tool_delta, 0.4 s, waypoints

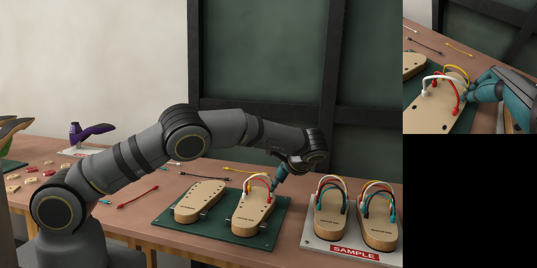R 198 379 844, -43 89 16, 36 0 93, 0, tips 13 36 106, 13 46 106, 5 38 53. Base. Camera 454, 0 26 97, 100 1 0

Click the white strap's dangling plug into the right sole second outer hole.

R499502507500500500501t501520492i504478490m500500500 B499500500
